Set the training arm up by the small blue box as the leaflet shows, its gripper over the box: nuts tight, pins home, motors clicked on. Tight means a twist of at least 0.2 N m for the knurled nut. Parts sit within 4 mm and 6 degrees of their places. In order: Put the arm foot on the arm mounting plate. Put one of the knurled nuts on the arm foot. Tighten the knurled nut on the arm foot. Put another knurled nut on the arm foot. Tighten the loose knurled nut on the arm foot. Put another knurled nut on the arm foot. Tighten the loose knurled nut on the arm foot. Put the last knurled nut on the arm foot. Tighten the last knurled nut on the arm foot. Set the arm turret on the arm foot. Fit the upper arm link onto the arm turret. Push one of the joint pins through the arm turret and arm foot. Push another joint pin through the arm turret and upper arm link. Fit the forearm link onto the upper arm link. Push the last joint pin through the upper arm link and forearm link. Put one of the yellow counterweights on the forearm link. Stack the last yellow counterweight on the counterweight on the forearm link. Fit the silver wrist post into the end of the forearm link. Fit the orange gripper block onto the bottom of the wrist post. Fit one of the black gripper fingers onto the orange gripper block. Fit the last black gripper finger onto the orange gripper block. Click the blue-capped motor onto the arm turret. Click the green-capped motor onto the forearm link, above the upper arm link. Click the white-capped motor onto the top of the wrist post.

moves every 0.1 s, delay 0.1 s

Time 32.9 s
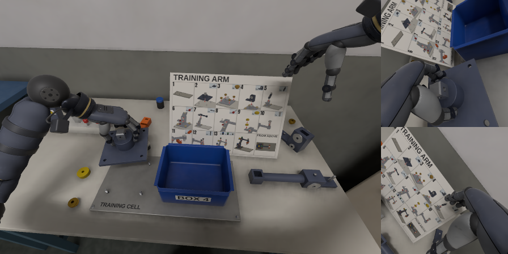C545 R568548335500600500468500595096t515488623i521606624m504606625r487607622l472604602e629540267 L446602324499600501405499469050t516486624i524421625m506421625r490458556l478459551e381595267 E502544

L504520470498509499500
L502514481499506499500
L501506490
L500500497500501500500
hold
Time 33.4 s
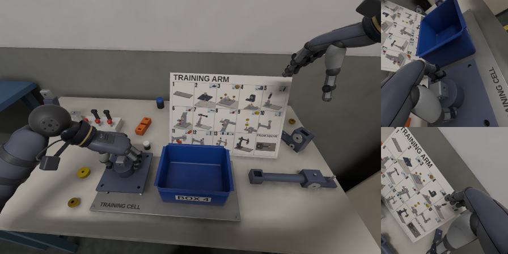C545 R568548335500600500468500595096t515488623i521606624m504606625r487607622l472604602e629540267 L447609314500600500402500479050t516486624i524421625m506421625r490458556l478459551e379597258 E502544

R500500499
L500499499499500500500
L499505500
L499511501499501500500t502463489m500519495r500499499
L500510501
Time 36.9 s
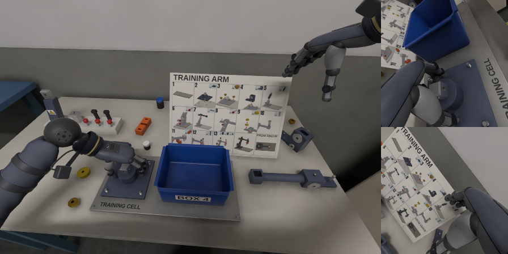C545 R568548335500600500468500595096t515488623i521606624m504606625r487607622l472604602e629540267 L447620315500600498402500480073t515497624i524410626m506410625r490459562l478460556e379600255 E502544

L500490499r500500502l500500502
L500481499t500499500r500500503
L500472500r500500502
L500467500r500500502l501500501
L500470500
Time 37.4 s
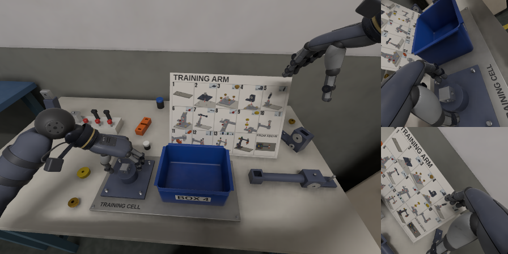C545 R568548335500600500468500595096t515488623i521606624m504606625r487607622l472604602e629540267 L447609315500600498402500480072t515497624i523410626m506410625r490459564l478460558e378596260 E502544

L500478500r500500502
L500488500500500500500r500501501l500500501
hold
hold
hold
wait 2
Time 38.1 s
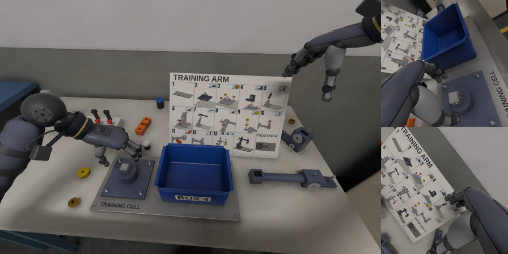C545 R568548335500600500468500595096t515488623i521606624m504606625r487607622l472604602e629540267 L447603315500600498402499480072t515497624i523410626m506410625r490460566l478460560e378594263 E502544

L500501501
hold
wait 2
L489495494500496500500t500491500i500507500m500508500
L477491487500491500500t500488500i500511500m500512500e483489474
L468492482501489500500i500511500e478486460
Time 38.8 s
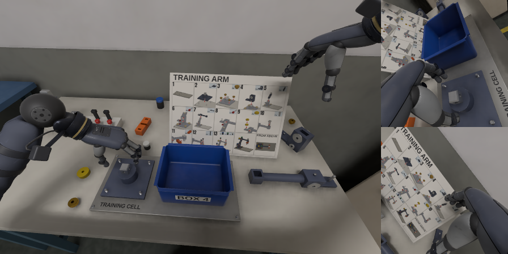C545 R568548335500600500468500595096t515488623i521606624m504606625r487607622l472604602e629540267 L442601312500600498404499473059t515490624i523416626m506416626r490460566l478460560e375592257 E502544

L465496480501489500500t500492500i500503500m500504500l500500499e480487453
L463500479500489500500t500498500i500503500m500502500l500501500e490499452
L461506478500488501500t500491499i500506499m500506499r500500499l501500499e507522455
R501500500 L459511477500488501500t500501500i500502500m500501500r500500501l501500500e517534457
L460519478500488501500
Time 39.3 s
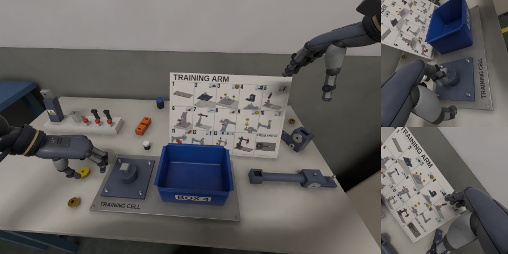C545 R568548335500600500468500595096t515488623i521606624m504606625r487607622l472604602e629540267 L424602302500600500411500455041t515481624i523424625m506424625r490460565l479461559e374598231 E502544

R499500500 L463527480499488501500r500500501
L472529485499490501500
L484525491500494501500
L494516496500497501500
hold
